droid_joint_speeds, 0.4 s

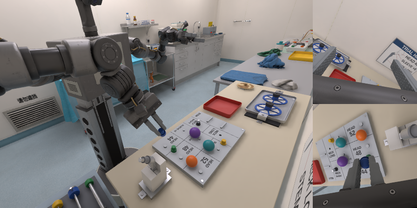R joints 108 42 -101 125 -65 -13 18, 530 -189 171, 43 26 -86, -32 -85 -42, 17. L joints -7 64 59 142 -63 -14 -51, 451 453 376, 98 -20 -7, -17 -92 35, 110. Torso joints 741. Base. Camera 734 -503 489, -48 72 -50, 85 52 -7

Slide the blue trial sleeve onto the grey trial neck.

[0.09, 0.58, -0.01, 0.03, 0.16, 0.23, 0.14, 1.00, 0.00, 0.01, 0.00, 0.00, 0.00, 0.00, 0.01, 0.00, -0.002, 0.000, 0.000, 0.000]
